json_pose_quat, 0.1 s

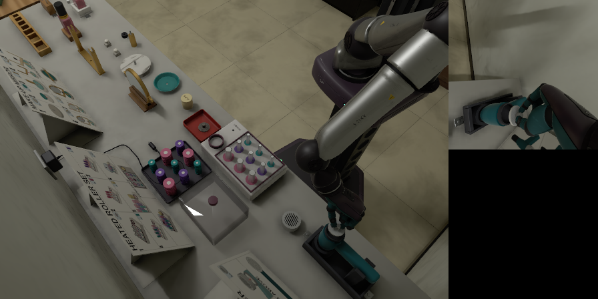R 398 337 212, 27 27 -93, -71 70 0, 1, tips 15 34 124, 16 55 125, 7 45 63, -10 42 56, -22 42 51. Base. Camera 799 441 1067, -27 -45 -85, -84 54 -2
{"arm": {"position": [0.398, 0.337, 0.212], "rotation": [0.179, -0.380, 0.905, 0.074], "gripper": 0.001, "thumb": [0.015, 0.034, 0.124], "index": [0.016, 0.055, 0.125], "middle": [0.007, 0.045, 0.063], "ring": [-0.010, 0.042, 0.056], "little": [-0.022, 0.042, 0.051]}, "base": [0.000, 0.000, 0.000]}

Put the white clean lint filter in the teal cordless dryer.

{"arm": {"position": [0.395, 0.339, 0.197], "gripper": 0.000, "thumb": [0.017, 0.046, 0.120], "index": [0.018, 0.045, 0.121], "ring": [-0.010, 0.043, 0.056]}}
